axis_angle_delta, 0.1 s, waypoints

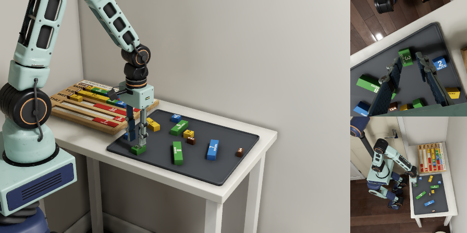R 375 -45 58, -1 1 -100, -2 100 1, 35. Base. Camera -548 -1069 845, 65 60 -46, 69 -73 1

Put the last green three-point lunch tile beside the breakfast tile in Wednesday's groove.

position: 0.0 -0.7 -0.1; rotation: -0.15 -0.18 0.97 1.3
base: 0.0 0.0 0.0
